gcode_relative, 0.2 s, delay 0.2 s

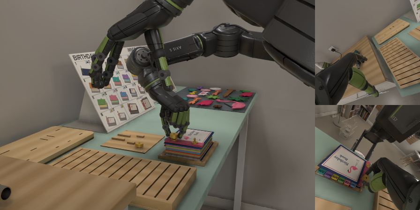R 459 -88 47, 0 0 -100, -99 16 0, 10, tips 16 29 124, 16 62 125, 7 45 63, -10 43 56, -22 42 51. L 457 240 240, 0 0 -100, -100 0 0, 96, tips 15 12 123, 21 -106 124, 4 -106 125, -13 -107 122, -28 -104 102. Base. Camera 261 763 331, 27 -93 -23, -96 -29 2

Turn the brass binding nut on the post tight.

T1 G91 G1 X0.0 Y0.4 Z-0.2 A0.2 B0.1 C-21.8 S0.0
T2 G91 G1 X-0.2 Y-0.5 Z0.2
